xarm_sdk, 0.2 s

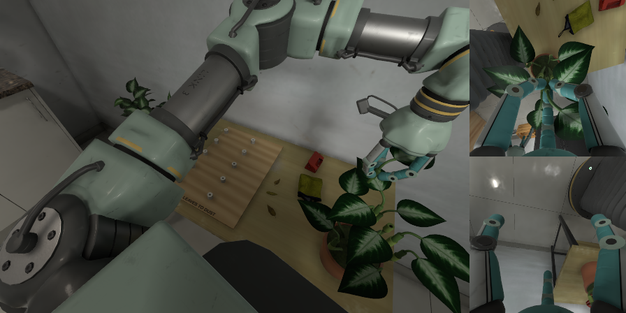R 252 -432 200, 0 0 -100, 17 99 0, 142, tips 0 -82 147, 71 41 147, -71 41 147. L 482 -10 378, 0 2 -100, 93 36 1, 6, tips 0 11 146, 10 -5 147, -9 -5 146. Base. Head 40 46. Camera 86 49 702, 53 45 -72, 64 -77 0
right.set_servo_cartesian([251.9, -431.6, 200.0, 179.8, 0.0, 170.5])
right.set_gripper_position(850)
right.move_thumb(0.0, -81.8, 146.7)
right.move_index(70.7, 40.8, 146.7)
right.move_middle(-70.7, 40.8, 146.7)
left.set_servo_cartesian([482.4, -10.5, 378.3, 179.5, -1.3, 111.2])
left.set_gripper_position(35)
left.move_thumb(0.0, 11.3, 146.1)
left.move_index(10.0, -5.2, 146.7)
left.move_middle(-9.0, -4.7, 146.0)
base.move(0.0, 0.0, 0.0)
head.move(40.0, 46.2)

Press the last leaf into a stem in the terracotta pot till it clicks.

right.set_servo_cartesian([251.9, -431.9, 199.9, 179.8, 0.0, 170.5])
left.set_servo_cartesian([486.3, -68.2, 371.3, 179.7, -0.3, 117.6])
left.set_gripper_position(0)
left.move_thumb(0.0, 2.7, 141.9)
left.move_index(-3.9, 2.3, 138.8)
left.move_middle(3.4, 1.1, 138.6)
